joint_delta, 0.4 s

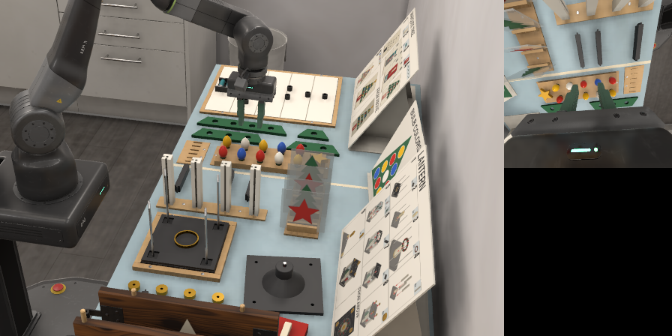R joints -29 34 82 0 64 121, 530 182 166, -1 -1 -100, -100 5 1, 36. Torso joints 433. Base. Camera 764 -1254 1041, -13 81 -57, 98 17 2

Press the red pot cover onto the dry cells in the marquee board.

R641509485496502370500 B500500500
